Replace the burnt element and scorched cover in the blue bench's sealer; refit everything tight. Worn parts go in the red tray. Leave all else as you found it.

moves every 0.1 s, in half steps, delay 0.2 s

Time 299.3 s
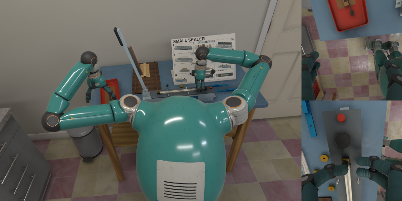C541 R554687479499600503504503400013t500485624i512515630m488515630e627641463 L421664442500600500599500488126t500575645i512426647m488426647e387642387

R502522494t500493512
R502506494t500492513
R500484494
R494460500t500492510e488476503
R485442511t500491505i500503500m500503500e478468507
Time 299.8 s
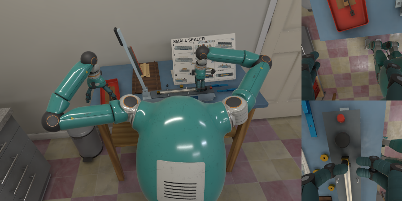C541 R554686478499600503504503400013t500485626i512515630m488515630e627641463 L421664442500600500599500488126t500575645i512426647m488426647e387642387

R460444525t500500496e453468523
R431456541t500504493
R407476554t500505493e411472542
R398492563e400470537
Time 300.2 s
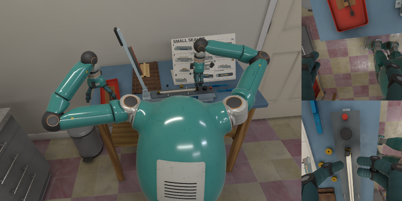C541 R550675480500600501504501400024t500476636i512517630m488517630e622635466 L422664442500600500599500488126t500575645i512426647m488426647e387642387

R395498571500500502500e392484535
R399500577e388496532
R412502586e395498521
R428506593
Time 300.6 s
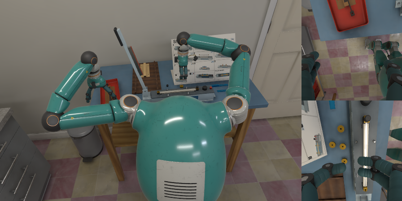C541 R529672494500600499504499400020t500481629i512518630m488518630e600630475 L421664442500600500599500488126t500575645i512426647m488426647e387642387

R449524582
R470548562
R485582539
R495606518
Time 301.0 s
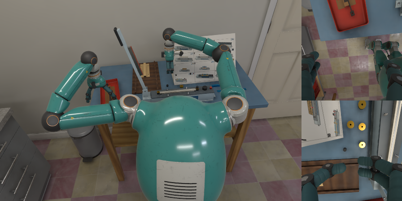C541 R514673510500600499504499400020t500481629i512518630m488518630e578631478 L421664442500600500599500488126t500575645i512426647m488426647e387642387

R498600506e511548511
R500572500
R500538498
hold
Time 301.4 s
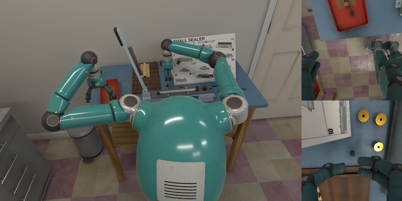C541 R511692517500600499505499400020t500481629i512518630m488518630e577642481 L422664442500600500599500488126t500575645i512426647m488426647e387642387

hold
hold
R500520500
R500538500
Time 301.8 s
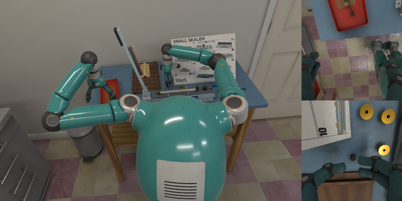C541 R511699517500600500505500400020t500481629i512518630m488518630e578645482 L422664442500600500599500488126t500575645i512426647m488426647e387642387

R500536500
R500522500
R500518500
R500518500
